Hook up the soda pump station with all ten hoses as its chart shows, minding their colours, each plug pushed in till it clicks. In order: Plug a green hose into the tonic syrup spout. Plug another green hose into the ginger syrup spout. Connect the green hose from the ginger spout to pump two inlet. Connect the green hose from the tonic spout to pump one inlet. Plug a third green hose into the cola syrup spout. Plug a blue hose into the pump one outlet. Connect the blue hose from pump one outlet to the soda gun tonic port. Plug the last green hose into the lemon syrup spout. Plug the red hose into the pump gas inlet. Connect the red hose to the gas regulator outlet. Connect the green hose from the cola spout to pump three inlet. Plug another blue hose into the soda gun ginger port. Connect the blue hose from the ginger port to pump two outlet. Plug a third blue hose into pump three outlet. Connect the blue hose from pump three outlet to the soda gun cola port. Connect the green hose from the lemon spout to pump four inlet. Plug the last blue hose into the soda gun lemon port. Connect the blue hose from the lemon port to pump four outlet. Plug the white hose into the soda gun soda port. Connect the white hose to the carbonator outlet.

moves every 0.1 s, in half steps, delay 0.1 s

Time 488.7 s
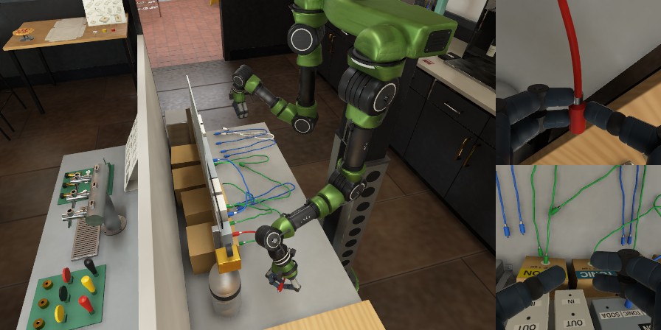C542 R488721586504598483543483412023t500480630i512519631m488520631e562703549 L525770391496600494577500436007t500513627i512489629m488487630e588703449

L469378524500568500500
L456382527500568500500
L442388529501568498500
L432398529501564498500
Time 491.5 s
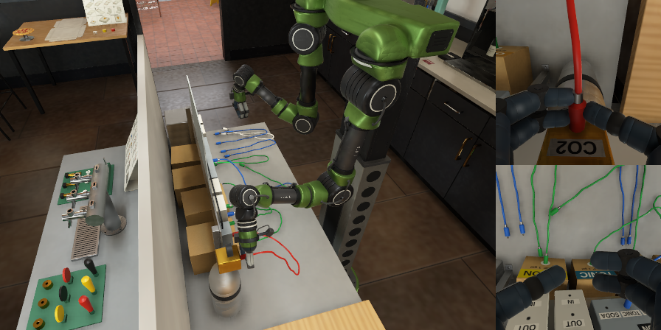C542 R488721586504598483543483412023t500480630i512519631m488520631e562703549 L495737395496600499518500402007t500512626i512489629m488487631e571703441

hold
hold
hold
hold
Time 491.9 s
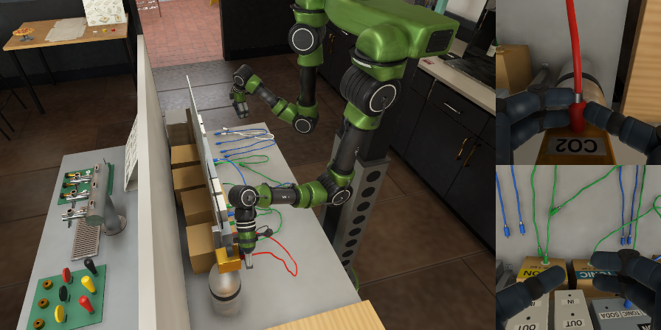C542 R488721586504598483543483412023t500480630i512519631m488520631e562703549 L494737395496600499518500402007t500512626i512489630m488487630e571703441

hold
hold
hold
hold
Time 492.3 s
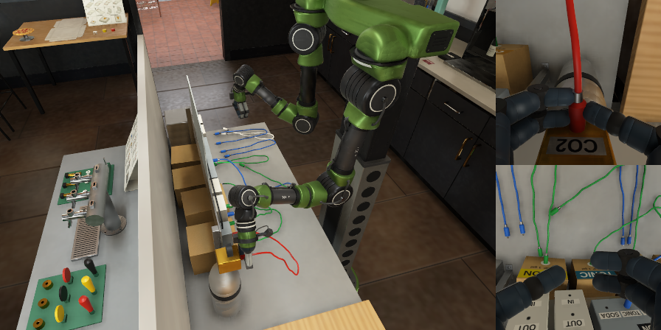C542 R488721586504598483543483412023t500480630i512519631m488520631e562703549 L494737395496600499518500402007t500512626i512489630m488487630e571703441

R501532498503510500500 L490498497
R508564496506522499500 L496498499t500485490
R513596493507530500500 L498498499t500490494i500509495m500511494
R518608493507536500500 Lt500500499i500500499m500501498
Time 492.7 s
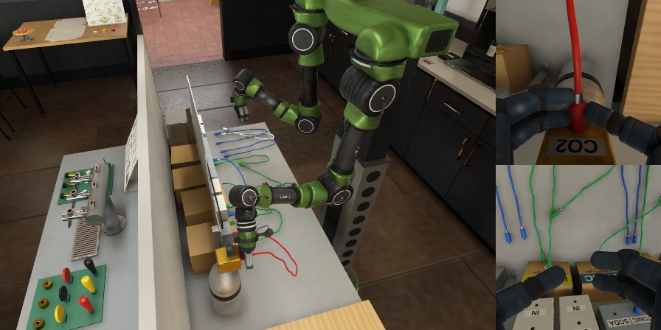C542 R489730586502599485534485407023t500480630i512519631m488520631e568702546 L494737395495600499518500402008t500512627i512489630m488487631e572703442

R519616495507538500500 Lt500507503i500493501m500495500
R521616496507538500500 Lt500508503i500492501m500494500
R521616496510538500500 Lt500508503i500492501m500494500
R522616494510538500500 Lt500503501i500496500m500497500
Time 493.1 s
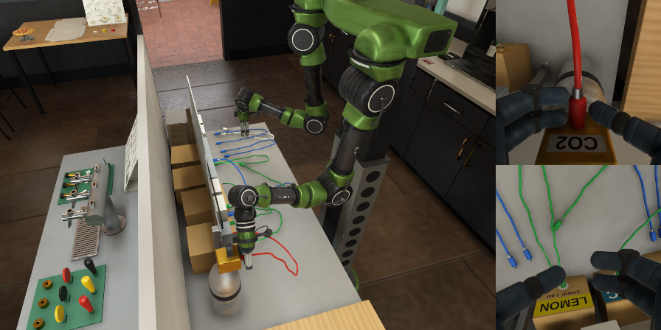C542 R492751585500599489511489401023t500480630i512519631m488520631e575701545 L493737395495600499517500402022t500520629i512481631m488481630e571703441

R522616494508538499500 Li500499500
R524616495508540499500 L504496501i500501500
R524616495507540498500 L502482501m500501500
R522616494507540498500 L506464502
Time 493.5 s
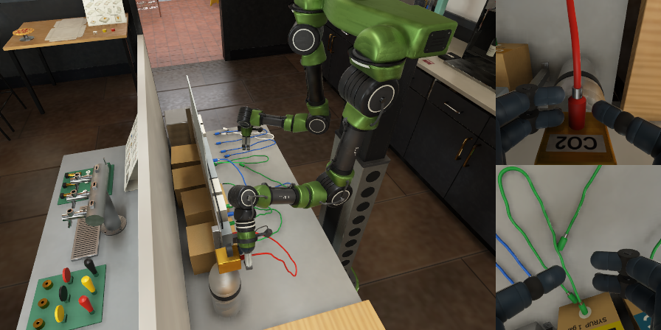C542 R496773584499600494486494401023t500480630i512519631m488520631e576701546 L494736395496600499517500402023t500521630i512480631m488480630e571703441

R520616493507538498500 L530450508
R521612496507538498500 L563444510
R524598495507534498500 L593452501503502500500
R525578497505528496500 L611464484508506499500
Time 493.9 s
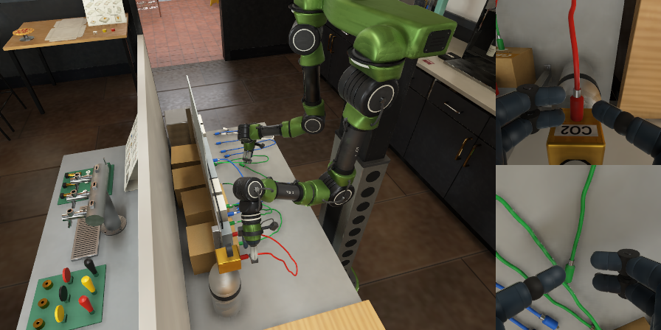C542 R500793583499600499463499407023t500480630i512519631m488520631e570702548 L502727396495600499517500401023t500521630i512481631m488481630e577703443

R521548496504518498500 L617474466513508500500
L618482455514510501500
R504504498500502500500 L617484449516512499500
L613486448516512499500
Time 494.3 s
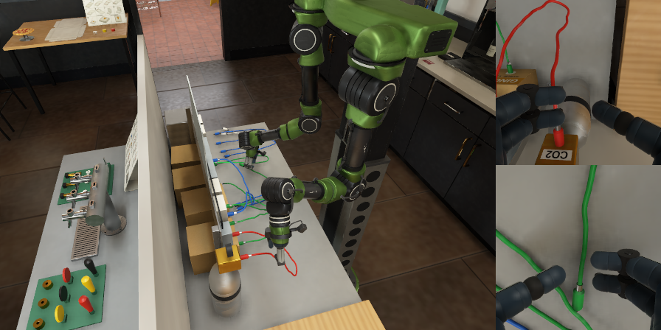C542 R502799583500600500456501410023t500480630i512519631m488520631e568702549 L523723389495599509511509401023t500521630i512481631m488481630e586703449

R500500500 L601488454513510500500
L585490462510508500500
L554492476
L526496490
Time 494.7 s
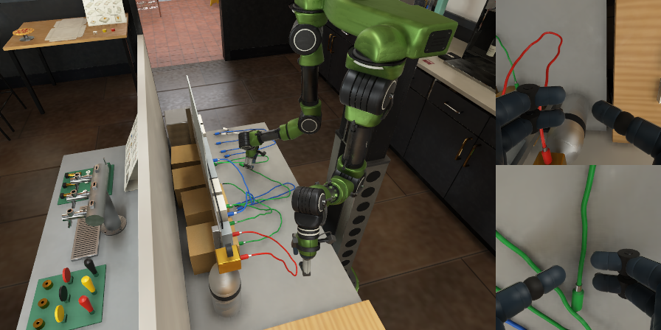C542 R502799583500600500456500410023t500480630i512519631m488520631e568703549 L538721383495599516506516402023t500521630i512481631m488481630e587703452

hold
hold
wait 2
R501510498500508500500t500502500i500497500m500497500
R501522496500514500500t500503498i500498499m500498499
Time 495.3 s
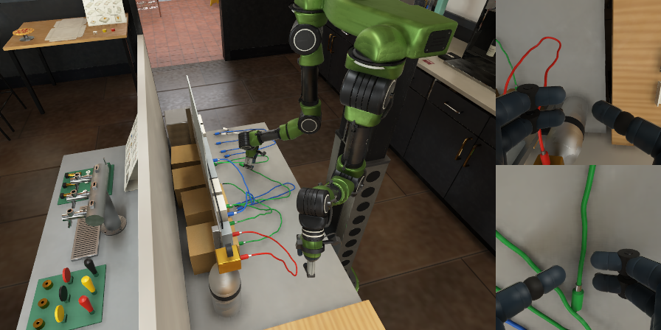C542 R502800583500600500456500410023t500480630i512519631m488520631e567703549 L540721382495599516506517402023t500521630i512481631m488481630e587703452

R499530494500520500500t500502500i500498500m500497500
R498532496500520500500t500503499i500498499m500498499
R498530496500518500500t500499500i500500501m500500501
R500526497499514502500t500500501m500500501
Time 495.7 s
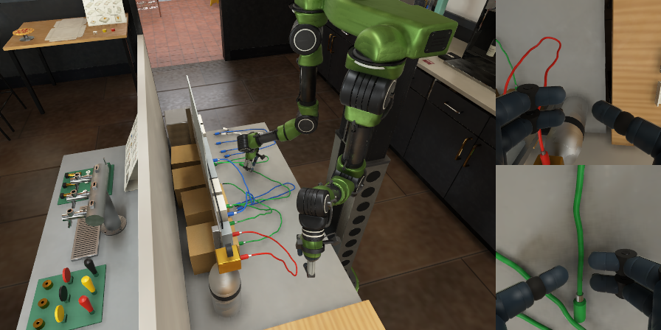C542 R502804582501600500447500415017t500483629i512517630m488517630e564703550 L540721382495599516506517402023t500521630i512481631m488481630e587703452

R502522497t500499501i500500501
R503518500500504500500m500499500
R500512500
hold
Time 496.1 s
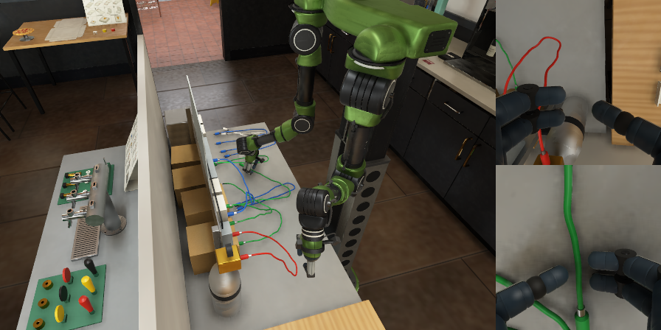C542 R502809581500600500442500419017t500483629i512517631m488517631e560703551 L540721382495599516506517402023t500521630i512481631m488481630e587703452

hold
Rt500503501i500495500m500495500
Rt500504501
Rt500504501i500494500m500495500
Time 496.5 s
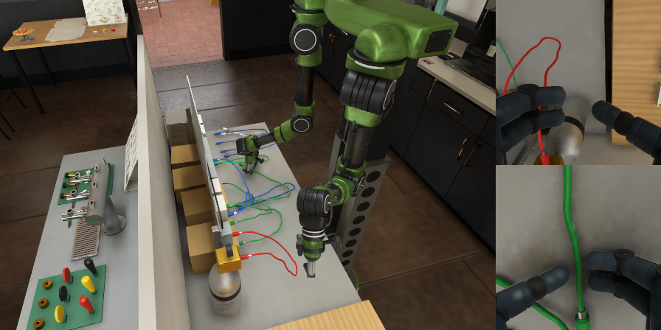C542 R502809581500600500442501419012t500485629i512513631m488513631e559703551 L540721382495599516506517402023t500521630i512481631m488481630e587703452

Rt500504501i500494500m500494500
Rt500504501i500494500m500495500
R503502500t500504501i500494500m500494500
Rt500504500i500494499m500494499
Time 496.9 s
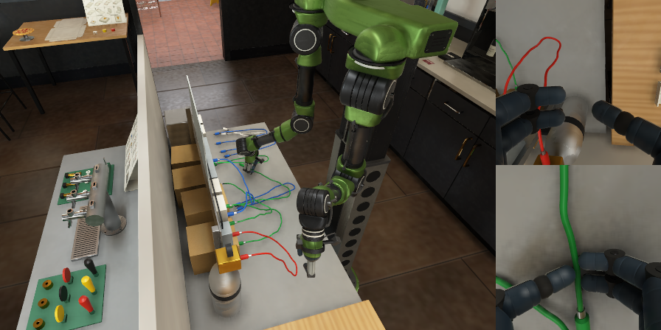C542 R502809581500600500442501419003t500489629i512508632m488508632e559703551 L540721382495599516506517402023t500521630i512481631m488481630e587703452

Rt500500501i500494499m500494499
Rt500500499i500493499m500496499
Rt500504498i500496497m500496497
Rt500508496i500495496m500494496
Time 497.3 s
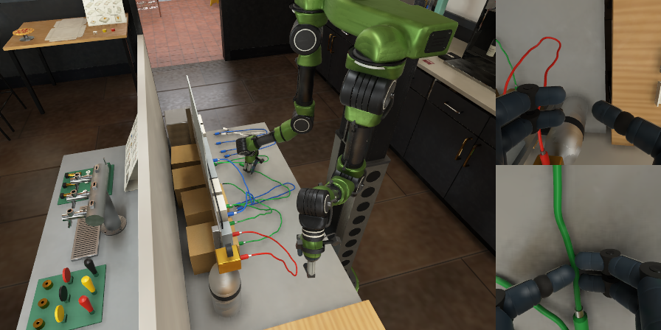C542 R501809581500600500442500419001t500488630i512505632m488506632e560703551 L540721382495599516506517402023t500521630i512481631m488481630e587703452

Rt500510495i500493495m500493495
hold
Rt500509495
hold
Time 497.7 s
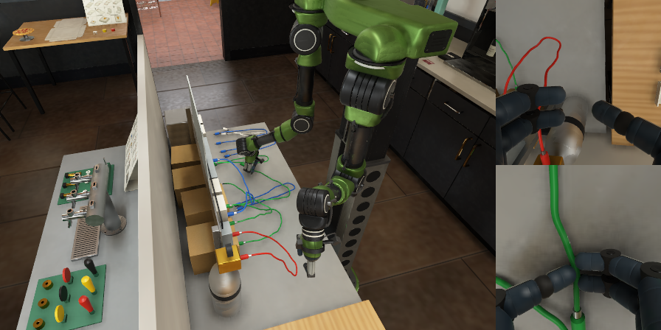C542 R502809581500600500442500419000t500489629i512506631m488506631e560703551 L540721382495599516506516402023t500521630i512481631m488481630e587703452

hold
R503498490499496502500
R505494476499490502500
R510494457500474500500
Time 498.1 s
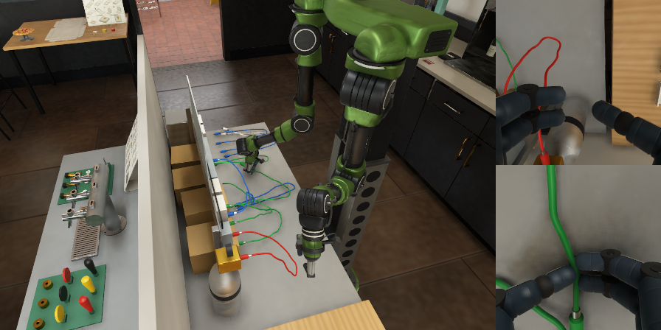C542 R502809580500600500444500417000t500489629i512506631m488506631e561703551 L540721382495599516506517402023t500521630i512481631m488481630e587703452

R514494443500458500500
R516498434500448500500
R516498434499448502500
R510500455499464502500
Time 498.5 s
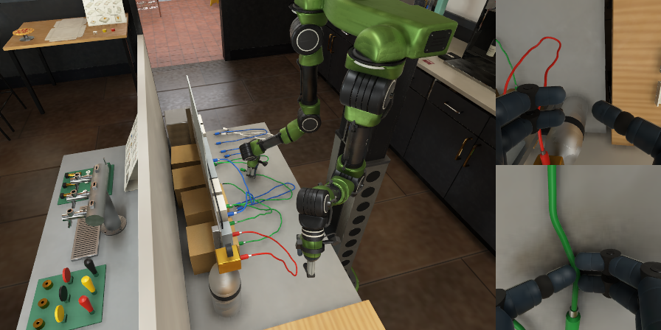C542 R504808570500600501465501406000t500489629i512506631m488506631e567703551 L540721382495599516506516402023t500521630i512481631m488481630e587703452

R507500478
hold
hold
hold
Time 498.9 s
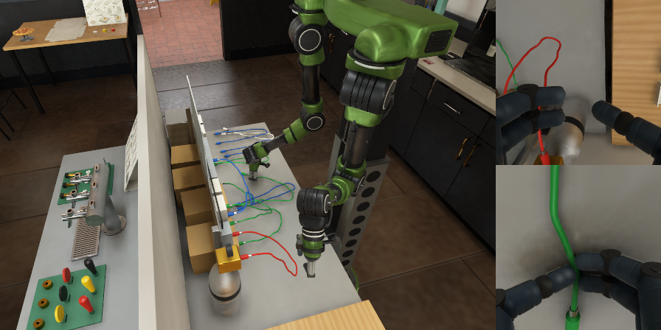C542 R505808566500600500476500403000t500489629i512506631m488506631e571702553 L540721382495599516506517402023t500521630i512481631m488481630e587703452

hold
hold
Rt500504497i500498497m500498497
Rt500497499i500507499m500507499
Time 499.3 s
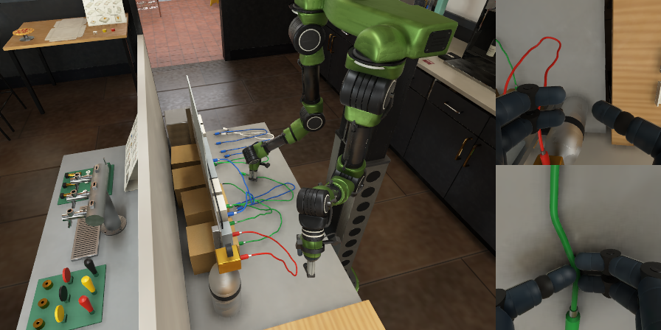C542 R505808566500600500476500403000t500489629i512506631m488506631e571702553 L540721382495599516506517402023t500521630i512481631m488481630e587703452

Rt500491500i500513499m500512499
Rt500490501i500513500m500512500
Ri500508500
hold
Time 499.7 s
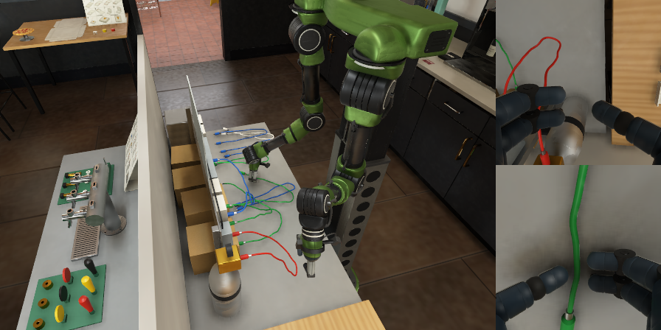C542 R505808566500600500476500403020t500481629i512518630m488517630e571702553 L540721382495599516506517402023t500521630i512481631m488481630e587703452

Rt500499500
R500496500
R500482500
R500464500
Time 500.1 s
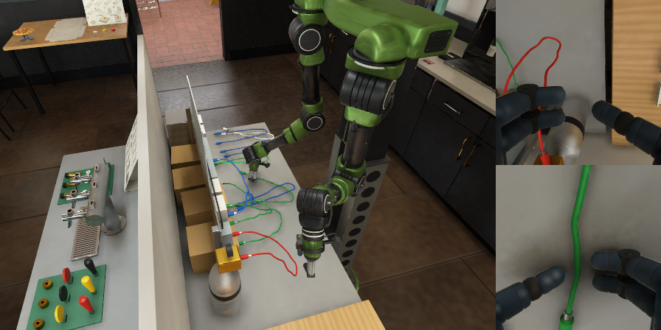C542 R505807566500600500476500403024t500479629i512519630m488520630e571702553 L540721382495599516506517402023t500521630i512481631m488481630e587703452

R502452501
R502450501
R502464501
hold
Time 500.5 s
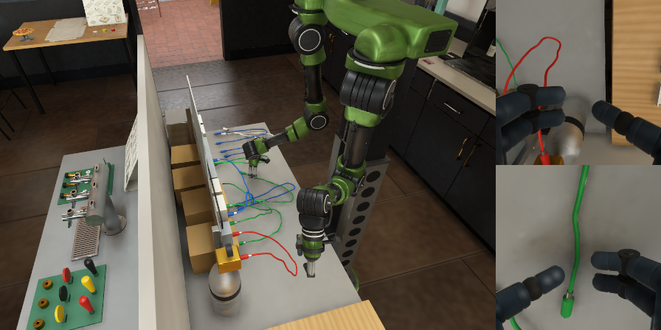C542 R505799566500600500476500403024t500479629i512519630m488520630e576701553 L540721382495599516506517402023t500521630i512481631m488481630e587703452

hold
R500500500
hold
hold
hold
R500500500
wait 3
R471500518501514506500
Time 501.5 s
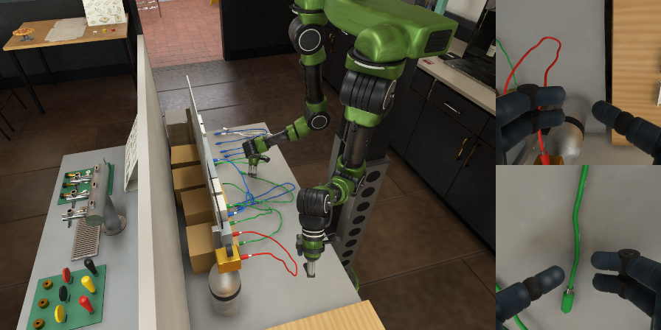C542 R505799566500600500476500403024t500479629i512519630m488520630e576701553 L540721382495599516506517402023t500521630i512481631m488481630e587703452

R442500536504530511500
R421500550506540515500
R422500549506540515500
R446500534505528509500
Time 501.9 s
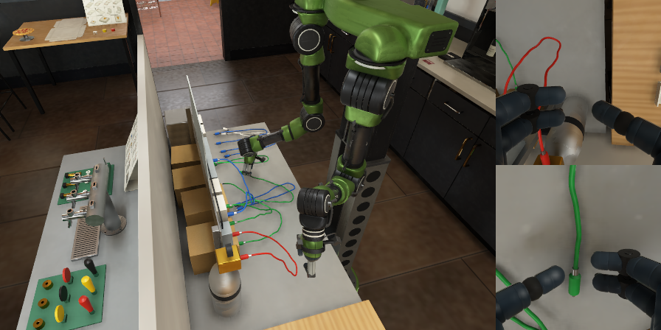C542 R496799571495600502462500407024t500479629i512519630m488520630e569702552 L540721382495599516506517402023t500521630i512481631m488481630e587703452

R474500518504514505500
hold
hold
hold
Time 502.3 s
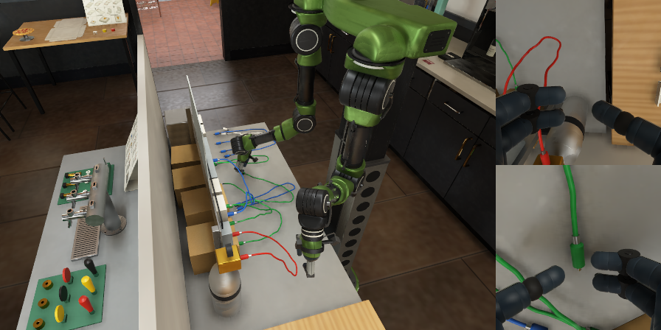C542 R489799575490599505451500413024t500479629i512519630m488520630e562703552 L540721382495599516506516402023t500521630i512481631m488481630e587703452

R504518498
R504536498
R504544498502500501500
R503538500
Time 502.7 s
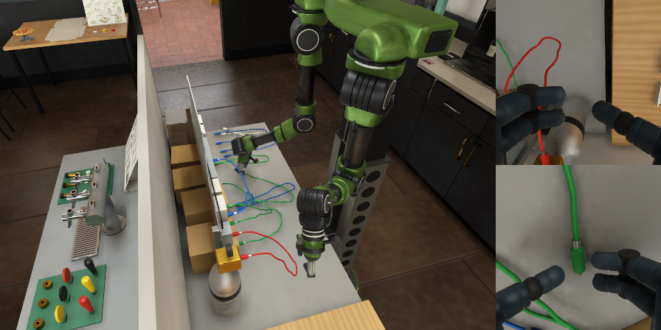C542 R489803575490599505451500413024t500479629i512519630m488520630e560703552 L540721382495599516506517402023t500521630i512481631m488481630e587703452

R504532501
R502526501
R502516501
hold
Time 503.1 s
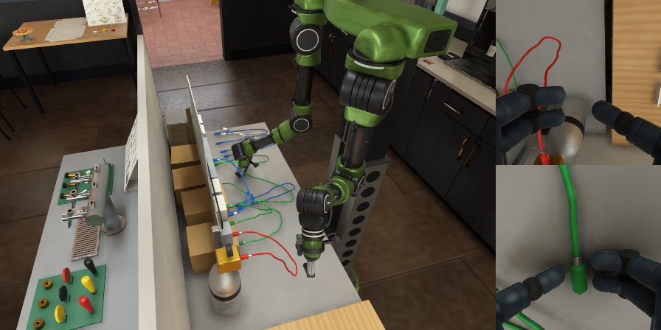C542 R489809575490599506451500413023t500479629i512519630m488520630e557703552 L540721382495599516506517402023t500521630i512481631m488481630e587703452

Rt500500501
Rt500503501i500496501m500496500
Rt500504501m500495500
Ri500496500
Rt500504500i500495500m500495500
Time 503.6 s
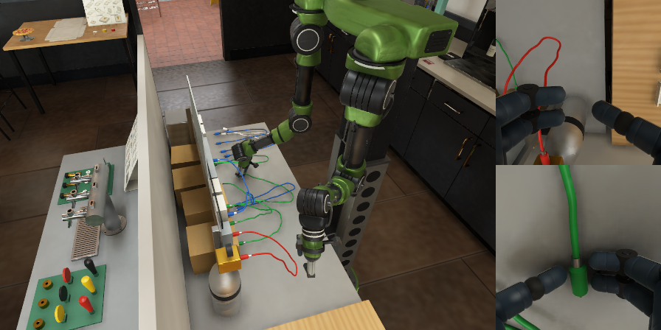C542 R489809575490599506451500413017t500483629i512516630m488516630e557703552 L540721382495599516506517402023t500521630i512481631m488481630e587703452

Rt500504500i500495500m500495500
Rt500502500m500498500
Rt500499501i500500501
Rt500506497i500496498m500494497
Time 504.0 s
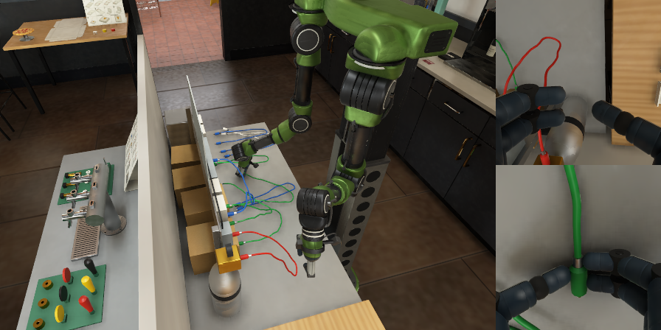C542 R489809575490599506451500413011t500485629i512512630m488514631e557703552 L540721382495599516506517402023t500521630i512481631m488481630e587703452

Rt500514491i500490494m500489493
Rt500518487i500486492m500485491
hold
Rt500516489m500485492
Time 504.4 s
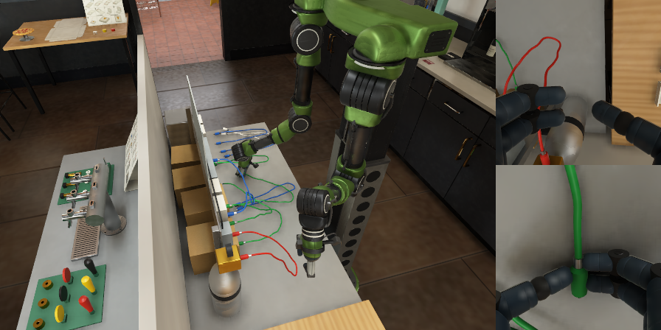C542 R489809575490599506451500413008t500488627i512511629m488513630e556703552 L540721382495599516506517402023t500521630i512481631m488481630e587703452

hold
hold
R504492501
R503480500
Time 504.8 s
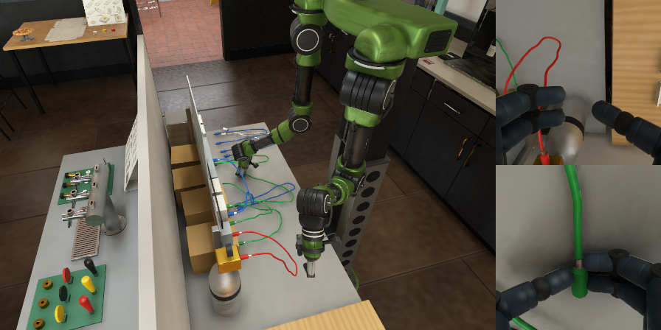C542 R489809575490599506451500413008t500488626i512511629m488513630e557703552 L540721382495599516506517402023t500521630i512481631m488481630e587703452

R500466500500498500500
R494452501500492500500
R482428501500474500500
R464404500500456500500
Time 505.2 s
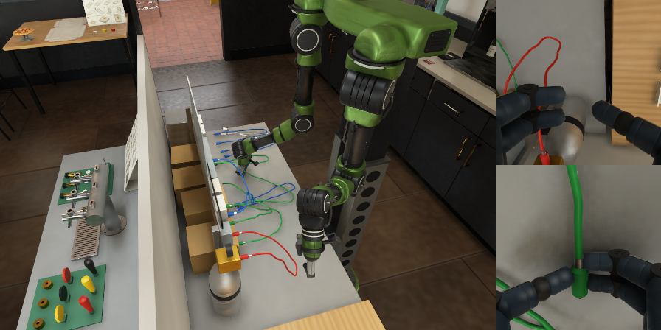C542 R489803575490599506454500411007t500488626i512512630m488513631e562703552 L540721382495599516506516402023t500521630i512481631m488481630e587703452

R448390498498444499500
R438386498498438499500
R433386499501438498500
R433388499501438498500
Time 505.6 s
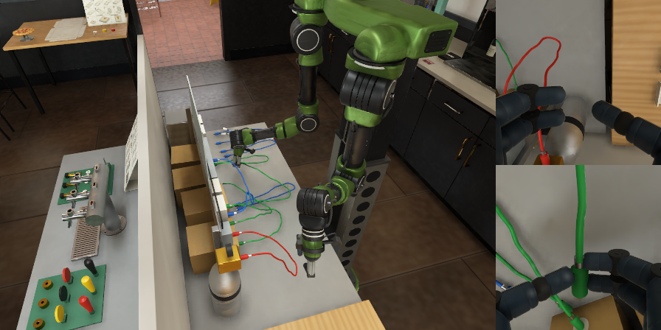C542 R480783574490599501487500401007t500488626i512512630m488513631e565703552 L540721382495599516506517402023t500521630i512481631m488481630e587703452

R431390498500438500500
R431394498500440500500
R434422494500456500500
R439456491500472500500
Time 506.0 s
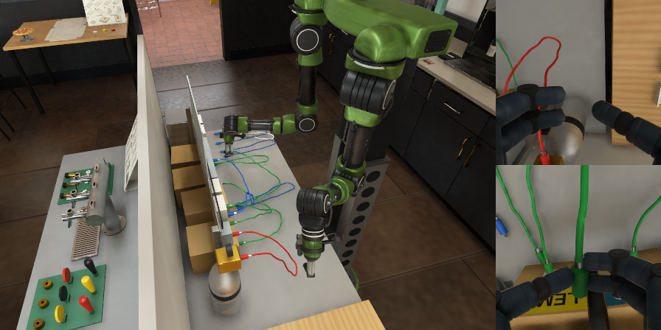C542 R467764573490600498524500403007t500488626i512512630m488513631e561703552 L540721382495599516506517402023t500521630i512481631m488481630e587703452

R447486490
R459500491
R476504495
R491502498
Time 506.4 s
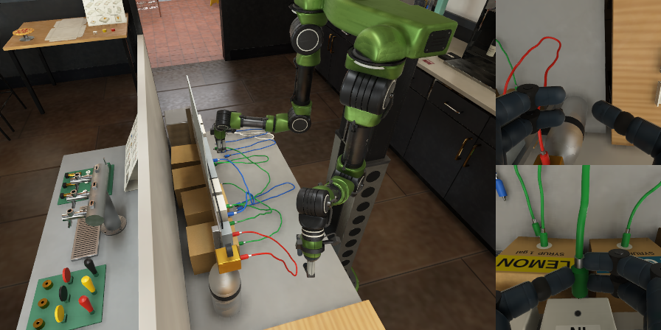C542 R458761571491600497532500405007t500488626i512512630m488513631e554703552 L540721382496599516506517402023t500521630i512481631m488481630e587703452

hold
R503498500
hold
hold
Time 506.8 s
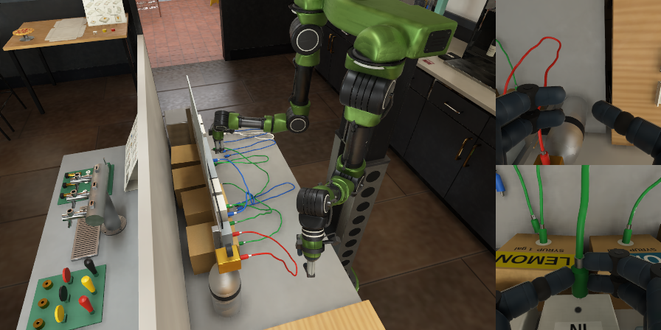C542 R457761571491600497532500405007t500488626i512512630m488513631e554703552 L540721382495599516506517402023t500521630i512481631m488481630e587703452

hold
R490500500502498497500
R480500500502496494500
R476498499
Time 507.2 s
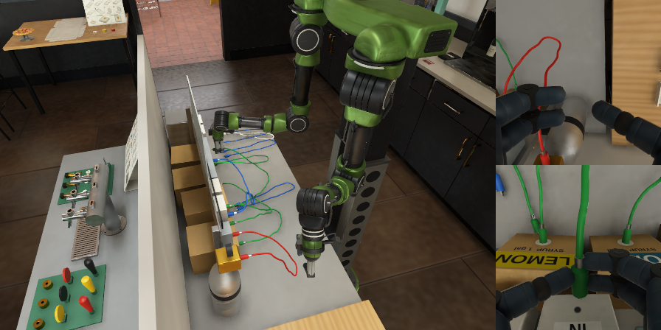C542 R456761571492600497532500405007t500488626i512512630m488513631e552703552 L540721382495599516506517402023t500521630i512481631m488481630e587703452

R480498500
R484498498501500498500
R482498497
R481498495
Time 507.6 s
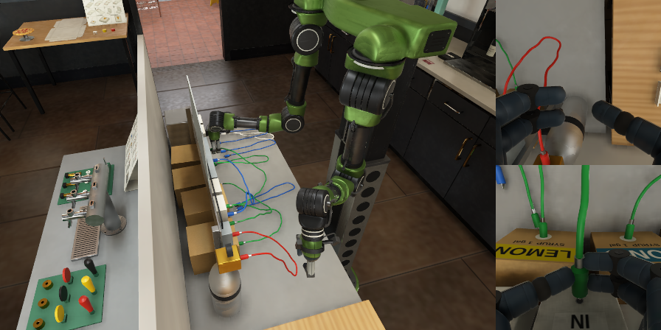C542 R452761571494600498533500406007t500488626i512512630m488513631e548703552 L540721382495599516506517402023t500521630i512481631m488481630e587703452

R476498495
R472496494
R470498492
R472496494
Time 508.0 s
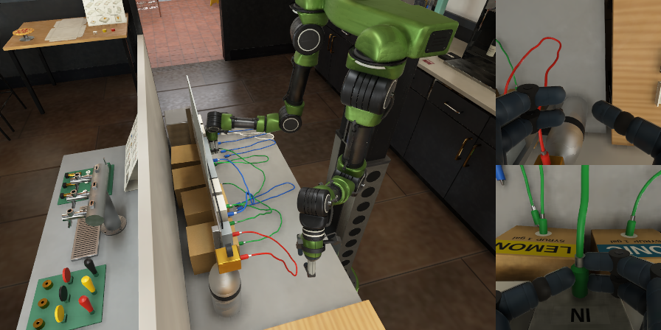C542 R450762570495600498533500406007t500489625i512512630m488513631e545703552 L540721382495599516506516402023t500521630i512481631m488481630e587703452

R476498495
hold
hold
R488498499
R497500500t500514492
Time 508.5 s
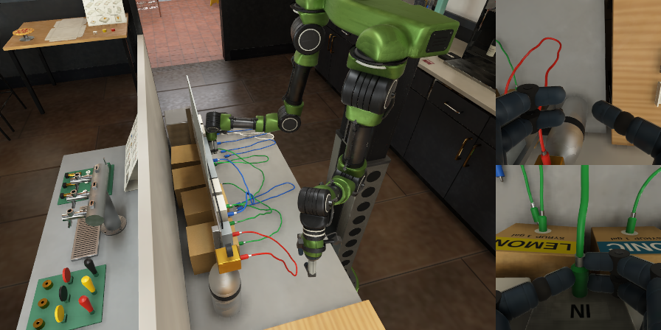C542 R449762570494600498533500406007t500489625i512512630m488513631e544703552 L540721383495599516506516402023t500521630i512481631m488481630e587703452

R497500500t500509495i500490494m500489493
Rt500499501i500500498m500498498
Rt500492504i500506500m500505500
Rt500491504i500507500m500506500
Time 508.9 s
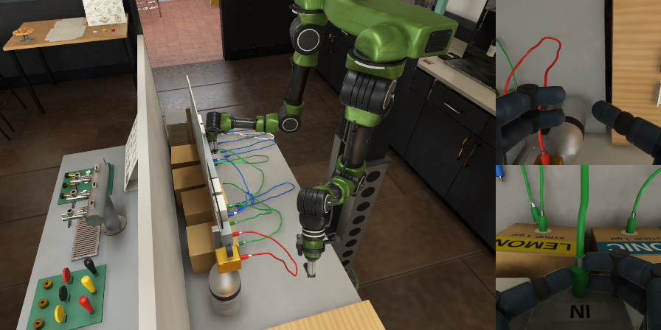C542 R449762570494600498533500406010t500487626i512513630m488514631e544703552 L540721382495599516506517402023t500521630i512481631m488481630e586703452

Rt500491504i500507501m500506500
R500500500t500496501m500503500
Rt500499500i500501500
Rt500501500m500499500
